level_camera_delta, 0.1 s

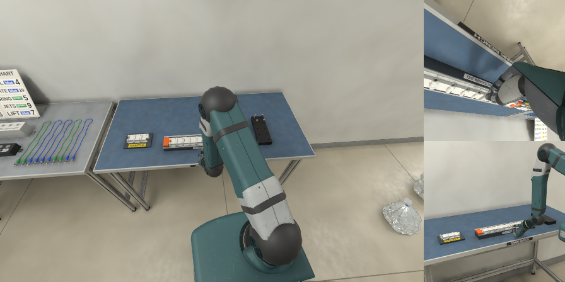R -47 789 554, -13 9 99, -39 91 -13, 0, tips 15 37 125, 16 57 126, 6 45 64. Base. Camera 1713, 0 79 61, 100 0 0

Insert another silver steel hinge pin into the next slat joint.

R500522504500500500500t501509498i501492498m500500500
